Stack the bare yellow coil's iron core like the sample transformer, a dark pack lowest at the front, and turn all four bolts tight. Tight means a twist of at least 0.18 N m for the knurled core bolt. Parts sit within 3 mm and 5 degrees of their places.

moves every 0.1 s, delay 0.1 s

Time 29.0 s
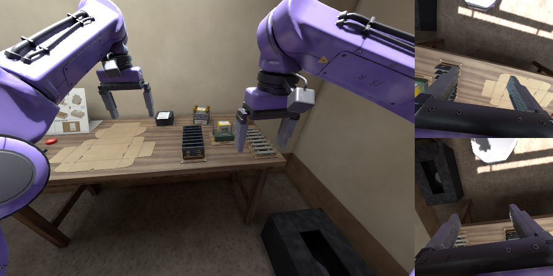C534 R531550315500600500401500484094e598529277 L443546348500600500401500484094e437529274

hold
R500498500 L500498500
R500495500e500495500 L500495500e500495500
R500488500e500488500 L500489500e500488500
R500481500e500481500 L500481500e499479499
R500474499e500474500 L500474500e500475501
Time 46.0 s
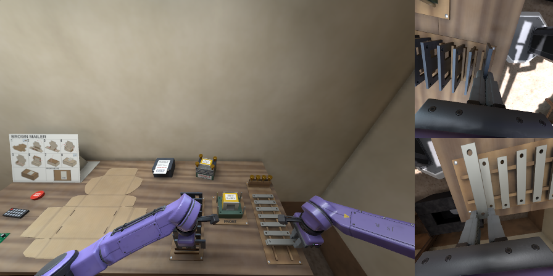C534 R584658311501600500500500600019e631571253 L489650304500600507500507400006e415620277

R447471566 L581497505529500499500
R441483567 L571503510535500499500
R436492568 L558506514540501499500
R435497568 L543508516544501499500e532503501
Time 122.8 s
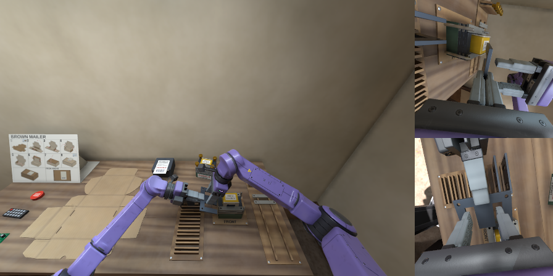C534 R501639340465594500501500600047e589611299 L495641340594534499534406500006e408628265

hold
hold
hold
R500500500500500500460
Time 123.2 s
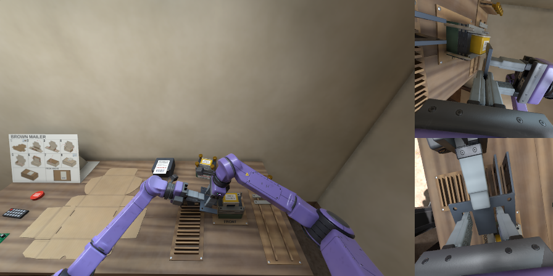C534 R500643340464593500501500600047e588614298 L495641340594534499534406500006e408628265

R500500500500500500460
R500500500500500500460
R500500500500500500490
R500500499500500500490
R500500499500500500490e498503499
hold
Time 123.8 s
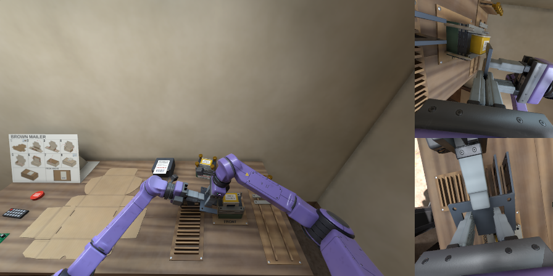C534 R500643340464593500501500600038e588614298 L495641340594534499534406500006e408628265

hold
hold
hold
hold
hold
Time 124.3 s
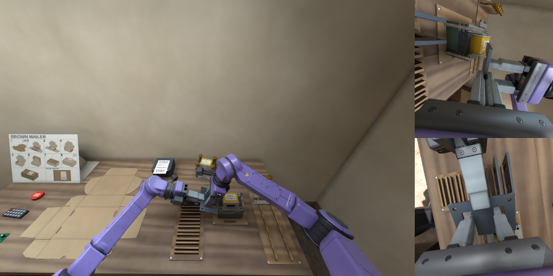C534 R500643340464593501501500600038e588615297 L495641340594534499534406500006e408628265

L500500499500500500516
hold
R500499500
hold
hold
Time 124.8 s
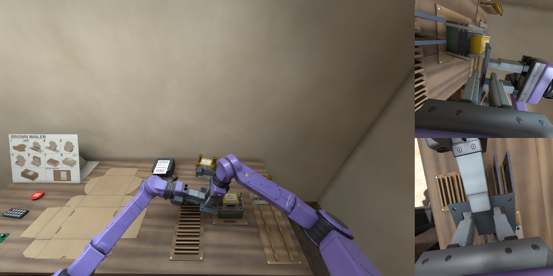C534 R500643340464593500501500600038e588615297 L495641340594534499534406500022e408628265

hold
L494498500
L485494500e487493499
R502499503500504499500 L474491501502502501504e477483502
R506498509498511498500 L466489501504505504500e472473506
R511498518496521496500 L465491503509512508500e478466515
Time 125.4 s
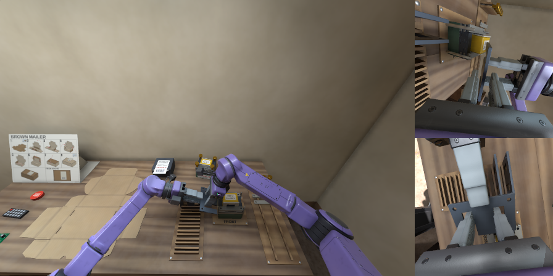C534 R500643341465593501502500600038e588615298 L491639340594535499535406499026e403624265

R516497526494530494500 L471496506514519513500
R520497532493537493500 L480501509518526518500
R523497535493541493500 L488506510520530521500
R524497536493543492500 L492507511521531522500
